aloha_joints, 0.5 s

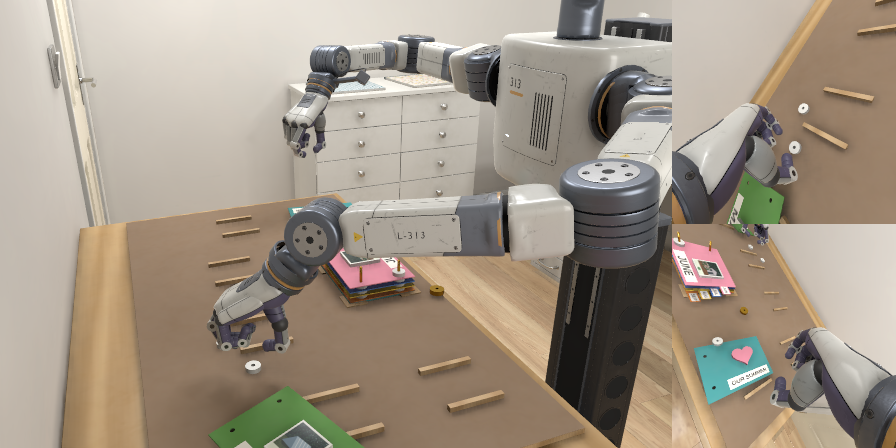R joints 75 92 -71 123 95 -55 -5, 440 -349 147, 1 0 -100, 83 56 1, 19, tips 17 23 107, 17 71 107, 6 43 74, -10 40 66, -22 39 59. L joints 82 38 -92 74 80 -45 9, 697 185 40, 0 0 -100, -87 50 0, 19, tips 16 -23 106, 17 -71 108, 6 -43 74, -10 -40 66, -22 -39 60. Torso joints 671. Base. Camera 815 876 518, -31 -87 -39, -94 34 -2
[1.434, 0.669, -1.605, 1.292, 1.405, -0.786, 0.152, 0.20, 0.016, -0.023, 0.106, 0.017, -0.071, 0.108, 0.006, -0.043, 0.074, -0.010, -0.040, 0.066, -0.022, -0.039, 0.060, 1.306, 1.614, -1.245, 2.142, 1.662, -0.966, -0.084, 0.20, 0.017, 0.023, 0.107, 0.017, 0.071, 0.107, 0.006, 0.043, 0.074, -0.010, 0.040, 0.066, -0.022, 0.039, 0.059, 0.671, 0.000, 0.000, 0.000]

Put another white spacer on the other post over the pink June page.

[1.388, 0.646, -1.638, 1.246, 1.396, -0.715, 0.143, 0.20, 0.016, -0.023, 0.106, 0.016, -0.071, 0.108, 0.006, -0.043, 0.074, -0.010, -0.040, 0.066, -0.021, -0.039, 0.060, 1.307, 1.614, -1.245, 2.142, 1.663, -0.967, -0.084, 0.20, 0.017, 0.023, 0.107, 0.017, 0.071, 0.107, 0.006, 0.043, 0.074, -0.010, 0.040, 0.066, -0.021, 0.039, 0.059, 0.670, 0.000, 0.000, 0.000]
